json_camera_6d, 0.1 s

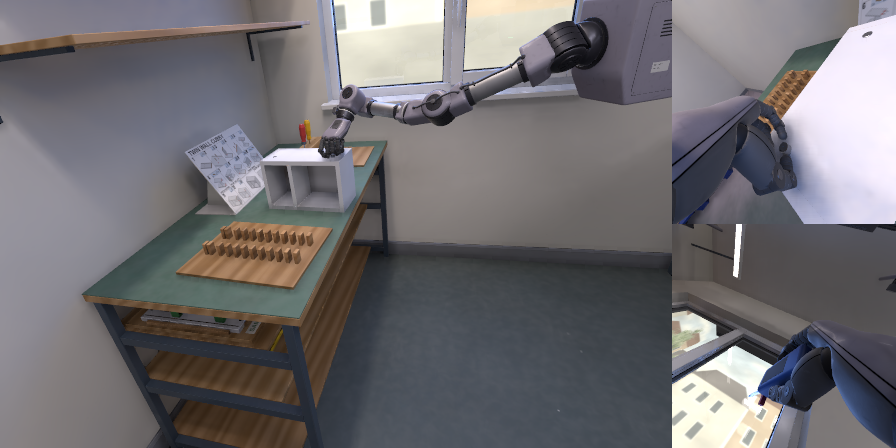R 959 -996 1316, -16 -60 79, -30 -73 -61, 36, tips 15 22 124, 23 72 125, 5 73 125, -13 73 122, -33 69 109. L -10 -241 1344, 8 90 44, 70 -36 61, 13, tips 15 -27 108, 23 -66 110, 5 -44 74, -11 -40 66, -27 -37 59. Base. Camera 1417, -11 -88 -47
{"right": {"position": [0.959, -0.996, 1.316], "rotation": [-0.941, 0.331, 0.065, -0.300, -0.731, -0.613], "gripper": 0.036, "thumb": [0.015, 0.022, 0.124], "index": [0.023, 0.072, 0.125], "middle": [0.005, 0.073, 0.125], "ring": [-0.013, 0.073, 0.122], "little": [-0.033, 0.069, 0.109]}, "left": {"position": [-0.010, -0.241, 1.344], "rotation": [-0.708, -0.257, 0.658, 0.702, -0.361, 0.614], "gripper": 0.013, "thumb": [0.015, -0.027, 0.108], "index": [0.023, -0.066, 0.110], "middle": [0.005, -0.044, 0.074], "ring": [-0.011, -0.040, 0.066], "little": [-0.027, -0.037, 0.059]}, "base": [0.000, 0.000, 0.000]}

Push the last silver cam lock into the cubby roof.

{"right": {"position": [0.959, -0.996, 1.316], "rotation": [-0.941, 0.332, 0.066, -0.301, -0.730, -0.614], "gripper": 0.021, "thumb": [0.019, 0.061, 0.108], "index": [0.022, 0.050, 0.119], "middle": [0.005, 0.064, 0.122], "ring": [-0.013, 0.066, 0.120], "little": [-0.033, 0.070, 0.109]}, "left": {"position": [-0.010, -0.248, 1.341], "rotation": [-0.707, -0.254, 0.660, 0.702, -0.368, 0.610], "gripper": 0.013, "thumb": [0.016, -0.026, 0.108], "index": [0.023, -0.066, 0.110], "middle": [0.005, -0.044, 0.074], "ring": [-0.012, -0.040, 0.065], "little": [-0.027, -0.038, 0.058]}, "base": [0.000, 0.000, 0.000]}
